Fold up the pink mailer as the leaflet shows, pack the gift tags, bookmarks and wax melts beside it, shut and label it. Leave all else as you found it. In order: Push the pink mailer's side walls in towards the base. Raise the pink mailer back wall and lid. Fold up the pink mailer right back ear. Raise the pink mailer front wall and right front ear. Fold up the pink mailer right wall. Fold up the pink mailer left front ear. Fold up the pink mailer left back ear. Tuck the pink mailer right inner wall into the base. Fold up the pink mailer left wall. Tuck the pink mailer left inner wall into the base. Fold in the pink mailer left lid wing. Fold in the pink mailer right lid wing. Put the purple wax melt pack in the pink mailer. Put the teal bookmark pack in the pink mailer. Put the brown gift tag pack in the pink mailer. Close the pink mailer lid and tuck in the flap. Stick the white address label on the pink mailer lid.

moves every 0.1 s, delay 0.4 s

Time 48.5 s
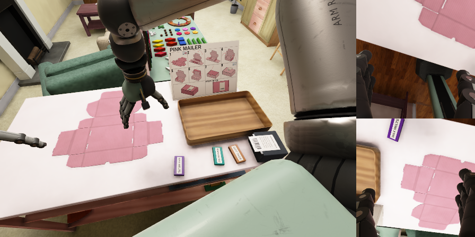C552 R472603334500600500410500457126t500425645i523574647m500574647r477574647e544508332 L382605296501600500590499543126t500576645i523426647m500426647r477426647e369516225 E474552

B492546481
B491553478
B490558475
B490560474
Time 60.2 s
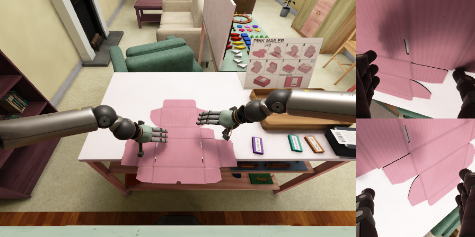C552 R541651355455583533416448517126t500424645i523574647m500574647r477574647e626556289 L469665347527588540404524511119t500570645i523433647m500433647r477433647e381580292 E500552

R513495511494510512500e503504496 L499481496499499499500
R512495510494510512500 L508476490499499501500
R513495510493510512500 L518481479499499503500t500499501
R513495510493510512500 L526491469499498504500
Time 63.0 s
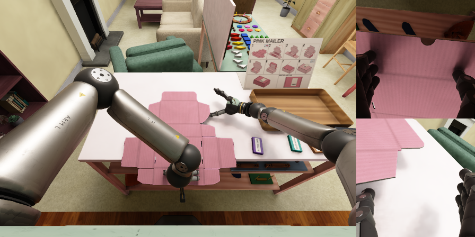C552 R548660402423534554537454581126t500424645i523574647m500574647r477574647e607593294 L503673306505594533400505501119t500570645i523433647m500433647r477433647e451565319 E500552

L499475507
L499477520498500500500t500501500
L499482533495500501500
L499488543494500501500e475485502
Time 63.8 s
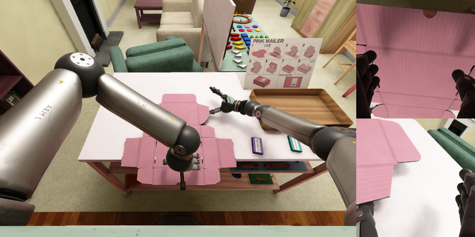C552 R544660405423534554537454581126t500424645i523574647m500574647r477574647e604594297 L503661315504595530400504501119t500569645i523433647m500433647r477433647e443556321 E500552

L499516502
L499515500
L499515499
L499513500
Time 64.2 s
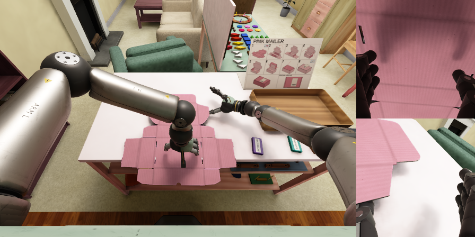C552 R544661405423534555537454581126t500424645i523574647m500574647r477574647e604594296 L504663329503598522400503501119t500570645i523433647m500433647r477433647e438557320 E500552

R499498499t500499499 L498511499t500499500
L498511499500500501500
hold
hold
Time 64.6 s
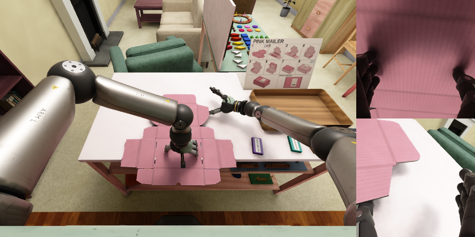C552 R544661405423534554537454581126t500425645i523574647m500574647r477574647e604594296 L504670331503598522400503501119t500570645i523432646m500433647r477433647e438562320 E500552

Rt500499500 Lt500498501i500501501
hold
R498498499 Lt500497501
hold
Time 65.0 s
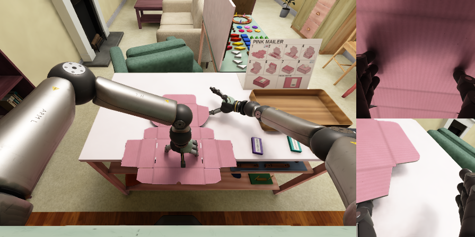C552 R544661405423534555537453580126t500425645i523574647m500574647r477574647e603594297 L504670331504598522400504501120t500570644i523432646m500433647r477433647e438562321 E500552

hold
Li500501502
Lt500496502
R498498499499500500500
R497495497497499503500t500500501
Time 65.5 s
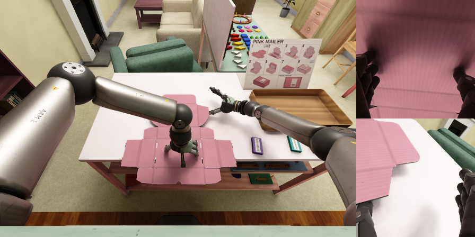C552 R544661405423534554537453581126t500424645i523574647m500574647r477574647e604594297 L504670331504598521400504501120t500570644i523432646m500433647r477433647e438562321 E500552

R495491495495498506500
R492488492492497508500
R488484489489495510500 Lt500496502i500502501
R485487485489492510500t500501500
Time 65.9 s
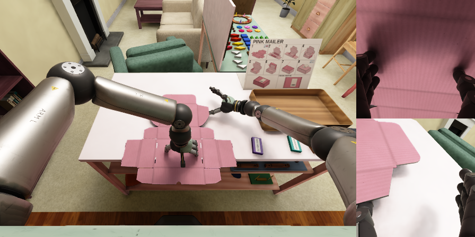C552 R543660405423534554536454581126t500424645i523574647m500574647r477574647e604594297 L504670331504598521400504501119t500570645i523432647m500433647r477433647e438562321 E500552

R482491482490489508500
R480494480491487507500t500500499 Lt500495501
R480496479492486507500t500498498 Li500501500
R483502476493487506500
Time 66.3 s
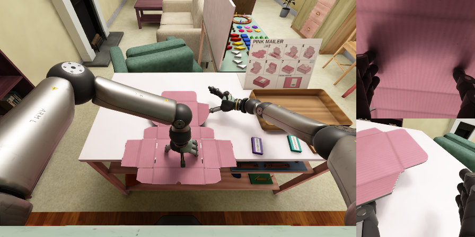C552 R541656401417530546536467587126t500424646i523574647m500574647r477574647e604593298 L504670331504598521400504501120t500570645i523432647m500433647r477433647e437562321 E500552

R486507475494488504500t500496497 Lt500495501
R489512474495489503500t500495498 Li500502501
R490512474496490502500t500494497e489507503 Lt500494501
R492506475498491501500e501502500
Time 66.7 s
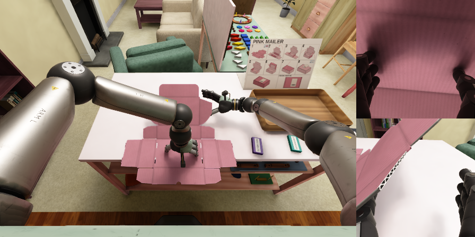C552 R532653391406524523519484597126t500428646i523574647m500574647r477574647e600592301 L504670331504598521400504501119t500570645i523432647m500433647r477433647e438562321 E500552

R494499477501493499500t500493497 Lt500494502i500503502
R495493478503495496500t500492497
R495490478505496493500t500491497 Li500504502
R495490479507497491500
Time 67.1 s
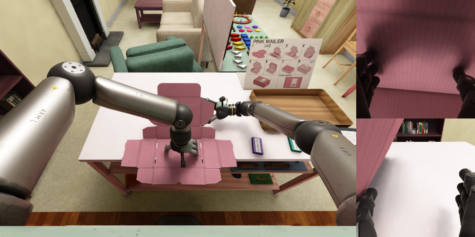C552 R527657380402521506504491600126t500428646i523574647m500574647r477574647e595594303 L504669331504598521400504501119t500570644i523431646m500433647r477433647e438562321 E500552

R494491479508497489500t500493497
R493495479507497489500 Li500504502
R491499479506497488500
R491504479505498489500
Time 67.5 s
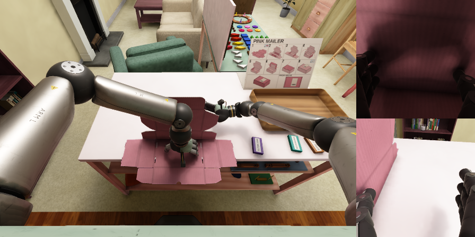C552 R525654371404528500496485599126t500425645i523574647m500574647r477574647e603588301 L504669331504598521400504501119t500570644i523432646m500433647r477433647e438562321 E500552

R491508478504498490500 Lt500493503i500504502
R492511480502498492500t500491496
R492511484501499494500 Li500504502
Rt500487495
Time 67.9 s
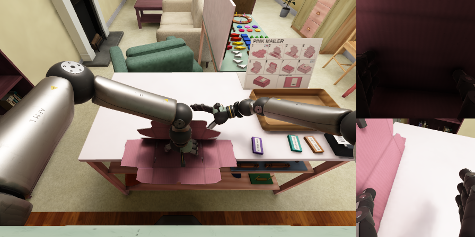C552 R523653364409541500490477597126t500425645i523574647m500574647r477574647e612578299 L504669331504598521400504501119t500570644i523432646m500433647r477433647e437562321 E500552

Rt500484493
R496507497500502501500t500482492 Lt500492502i500505502
R498504503500502503500t500480490
R502499513499503505500t500480490
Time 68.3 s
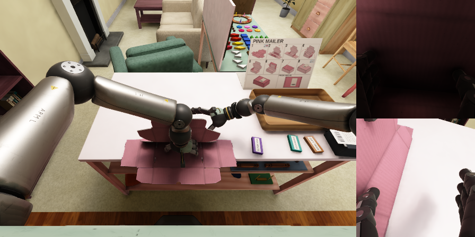C552 R521654359415553499483474595124t500432647i523574647m500574647r477574647e613573299 L504669331504597522400504501119t500570645i523432647m500433647r477433647e437562321 E500552

R507495521498503505500t500481491 Lr500499500
R515497526499503504500t500484492
R519500528499502503500
R521502528499502503500t500497498
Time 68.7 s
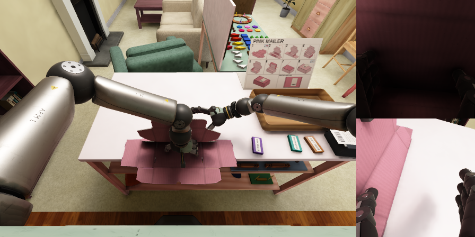C552 R521654360414551499483475595126t500429647i523574647m500574647r477574647e613573300 L504669331504597522400504501119t500570645i523432647m500433647r477433647e438562321 E500552

R523504527499501502500t500501500 L499510498
R531505525500501502500t500505503 L499506498i500507502
R538503522t500508504 L498500497t500493501
R535502515501500501500t500510505 L497491497i500507501
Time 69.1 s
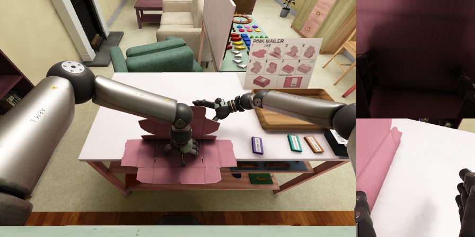C552 R527652372411545500488477597126t500412639i523574647m500574647r477574647e608576303 L504669332504598521400504501119t500569645i523431647m500433647r477432647e438562321 E500552

R526500509 L493482499e495487500
R512499502t500506503 L480484507498500500500t500503500i500499500e482485499
L467492514496500501500t500505499i500495499
R498499499500500500500 L461498519495500501500t500506499
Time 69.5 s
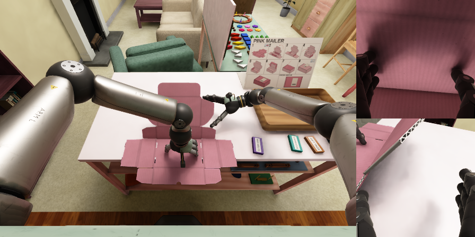C552 R542654382410543500490477597126t500417641i523574647m500574647r477574647e601580305 L504668330503598521400503501115t500565646i523434647m500433647r477432647e438561320 E500552

L463503519495500501500
R499500498 L477509512496500501500
L490513504497500501500
L498515500497500500500
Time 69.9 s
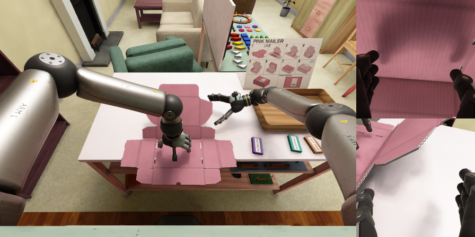C552 R547655384409542500489477597126t500423645i523574647m500574647r477574647e597582307 L494664335502598518400502501116t500566646i523435647m500433647r477432647e430557320 E500552

L500516500497500500500
L499513499
L498513498499499501500
hold
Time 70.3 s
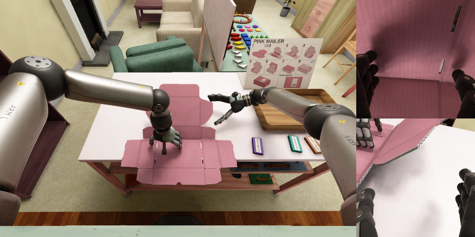C552 R547655384409542500489477597126t500424645i523574647m500574647r477574647e596583307 L485668339501599511400501501118t500569645i523433647m500433647r477432647e422558318 E500552

hold
L497513498t500499500
hold
R497502495500500501500
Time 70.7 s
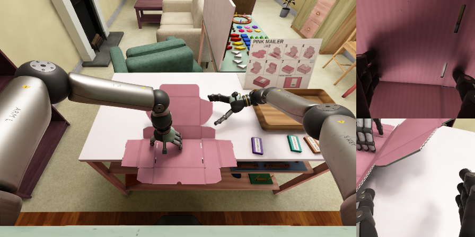C552 R547655384409542500489477597126t500424645i523574647m500574647r477574647e596583308 L486670341502600509400502501119t500570645i523432646m500433647r477432647e423560319 E500552

R492508487499501502500
R490514479497503503500
R490515473497506503500 Li500502502
R494510473499509503500
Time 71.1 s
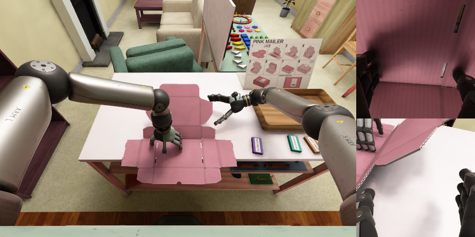C552 R547655384409542500489477597126t500424645i523574647m500574647r477574647e595583308 L486670341502600508400502501119t500570644i523432646m500433647r477432647e423560319 E500552

R502499479502513502500e544500465 Lt500498501
R507493483503516501500 Le506505501
R509491483503518500500
R508492484503518500500t500498499
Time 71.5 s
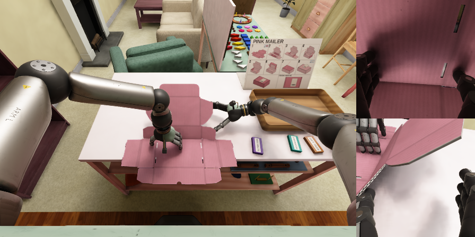C552 R543661375408538505497480598126t500425645i523574647m500574647r477574647e604585302 L486670340502600508400502501119t500570644i523432646m500433647r477432647e423560319 E500552

R506493484503517500500 Lt500498502
R503493484503516500500t500497499
R502494484503517499500 Li500502502
R501495484503517499500t500497499
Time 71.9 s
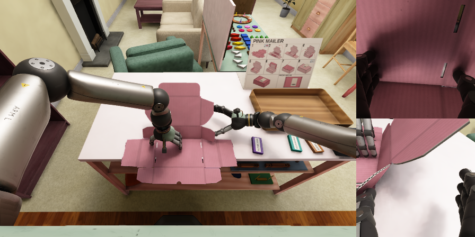C552 R546658368412537529521475595126t500426646i523574647m500574647r477574647e623584285 L486670341502600508400502501119t500570644i523432646m500433647r477432647e423559320 E500552

R500495484503516499500t500498499
R497494485503517499500 Lt500498501i500502501
R494494485503518499500e504501488
R491495486502517498500t500498499
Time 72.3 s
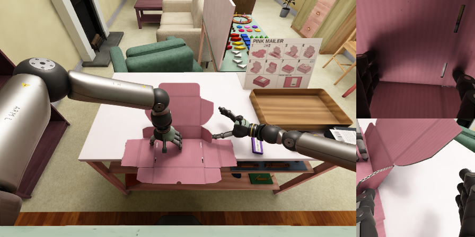C552 R548656362422535552544470585126t500425645i523574647m500574647r477574647e632583270 L486669341502600508400502501119t500570645i523432647m500433647r477432647e423559320 E500552

R488495488501517498500
R484497491501516499500t500499499
R479499497500514500500 Lt500497500
R479500502499510501500 Li500502500
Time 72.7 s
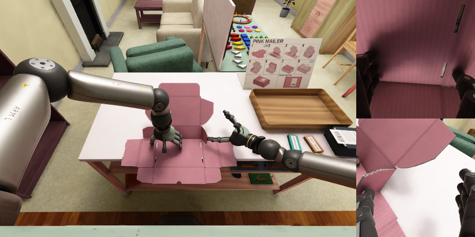C552 R548653356437534570561467572126t500424645i523574647m500574647r477574647e636583262 L486670341502600508400502501119t500570645i523432647m500433647r477432647e423559320 E500552

R483501505499505501500
R489502504500502501500
R495501502 Li500503501
R498500500
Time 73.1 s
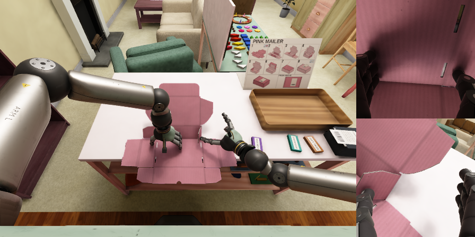C552 R541652353457534583577465554126t500424644i523574647m500574647r477574647e633590263 L486670341502600508400502501119t500570645i523432647m500433647r477432647e423559320 E500552

Rt500501500 Li500504502
hold
Rt500501501
Lt500496502i500504503
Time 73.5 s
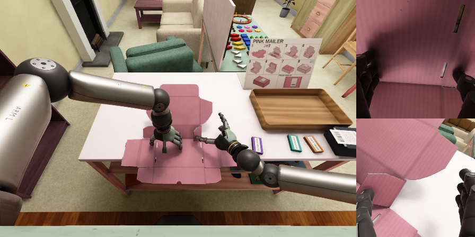C552 R538653354459534585579467552126t500423644i523574647m500574647r477574647e630594265 L486670341502600508400502501119t500570644i523432646m500433647r477432647e424559320 E500552

R499501501
hold
R499501501
Li500505502
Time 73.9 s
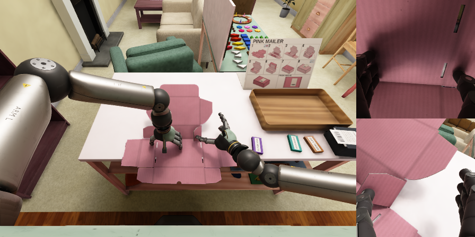C552 R538653354459534585579467552126t500424644i523574647m500574647r477574647e630594265 L486670341502600508400502501119t500570644i523432646m500433647r477432647e424559320 E500552

hold
R500499500t500502500i500498500m500498500r500498500
R501498497501498497500t500505500i500495500m500495500r500495500
R504496493503496494500t500509500i500492500m500492500r500492500
R507493488504493491500t500510500i500490500m500490500r500490500
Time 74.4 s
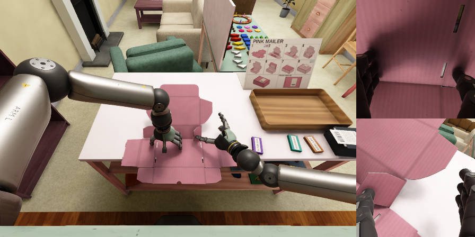C552 R538653354459534584579467552126t500424645i523574647m500574647r477574647e630595265 L486670341502600508400502501119t500569645i523432647m500433647r477432647e423559320 E500552

R508491485505491489500t500510500i500489500m500489500r500489500
R509490484506490487500t500508500i500489500m500489500r500489500
R509491483507489486500t500507500i500489500m500489500r500489500
R509491484507489487500t500506500i500489500m500489500r500489500 Lt500495502
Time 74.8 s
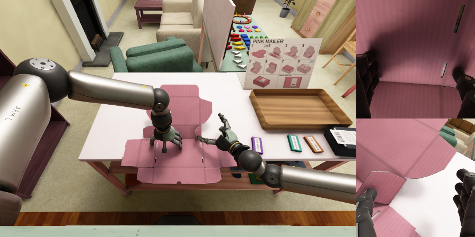C552 R539652353458534584575462553122t500429645i523569647m500569647r477569647e631593264 L486670341502600508400502501119t500570645i523432647m500433647r477432647e423559320 E500552

R509491484506489487500t500506499i500489500m500489500r500489500
R508493484506489488500t500507499i500489500m500489500r500489500 Li500505501
R508496483507488490500t500508499i500489500m500489500r500489500 Lt500495501
R507500483507487491500t500509500i500488500m500488500r500488500
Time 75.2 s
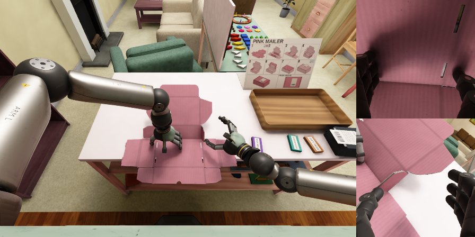C552 R543648346452535581558444559099t500439646i523556647m500556647r477556647e636585259 L486670341502600508400502501119t500570645i523432647m500433647r477432647e423559320 E500552

R507501483507486491500t500510500i500490500m500490500r500490500 Li500506502
R507501483507486492500t500510500i500495500m500495500r500495500
R507502483507486492500t500510500i500496500m500496500r500496500
R507502483507486492500t500510500 Lt500495502
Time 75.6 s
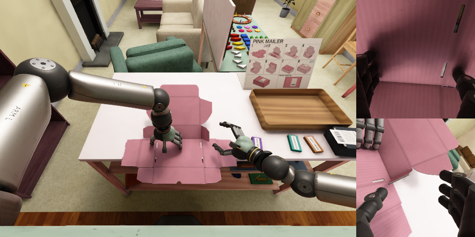C552 R546646339447537576540431561082t500445645i523545647m500545647r477545647e641577253 L486670341502600508400502501119t500570645i523432647m500433647r477432647e424559320 E500552

R507502483507486492500t500500499i500499500m500499500r500499500
R507502483507486492500t500508499i500495499m500495499r500495499
R507501483507486492500t500501500i500499500m500499500r500499500 Li500507503
R507501483507486492500t500505500
